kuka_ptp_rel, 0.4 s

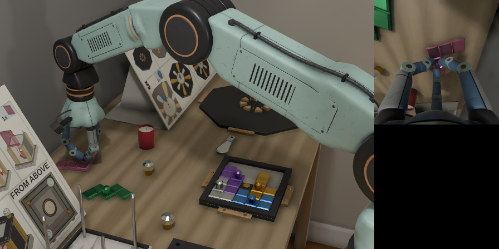R joints 18 59 50 3 62 15, 623 -207 25, 1 0 -100, 83 -56 1, 11, tips 0 -12 146, 11 7 147, -13 8 146. Torso joints 249. Base. Camera 32 677 671, 32 -82 -48, -93 -36 1

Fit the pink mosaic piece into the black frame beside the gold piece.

PTP_REL {A1 0.91, A2 -6.23, A3 5.36, A4 -0.16, A5 1.27, A6 -4.28}
GRIP(0.0)
